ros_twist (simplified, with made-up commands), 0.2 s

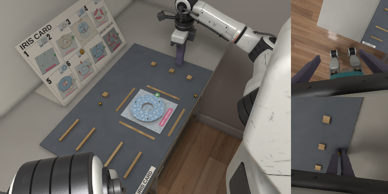R 174 -685 21, 0 -1 -100, -42 -91 1, 9. L 357 18 270, 0 0 -100, 0 -100 0, 128. Base. Camera 292 77 718, 2 -63 -77, -100 -1 -2

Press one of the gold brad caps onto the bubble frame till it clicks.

right_twist: {linear: {x: 0.001, y: 0.000, z: 0.041}, angular: {x: 0.00, y: 0.00, z: 0.00}}
right_gripper: {position: 0.000}
left_twist: {linear: {x: 0.000, y: 0.000, z: 0.000}, angular: {x: 0.00, y: 0.00, z: 0.00}}
left_gripper: {position: 0.128}
cmd_vel: {linear: {x: 0.000, y: 0.000}, angular: {z: 0.00}}
